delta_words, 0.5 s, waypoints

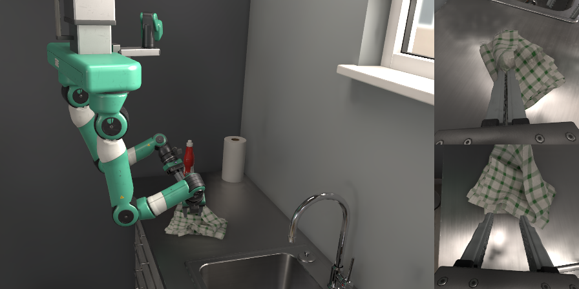R -48 801 1502, -3 78 63, 98 -9 15, 42. L -76 795 1690, 56 70 -45, -64 2 -77, 2. Base. Camera 927, 2 33 94, 100 -6 0

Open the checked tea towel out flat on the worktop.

R left 32 down 42 away 53 tipnear 8 ccw 17 close 6 L tipaway 0 close 2
